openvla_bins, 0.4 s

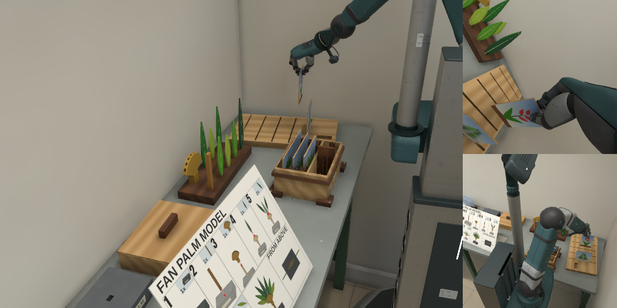R 240 -287 1630, 5 55 83, -97 -18 18, 0, tips 15 37 124, 21 51 126, 4 53 126. Base. Camera 833, -5 -87 -50

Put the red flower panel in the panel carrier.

199 134 113 129 143 137 0 128 128 128 128 128 128 128 128 128 128 128 128
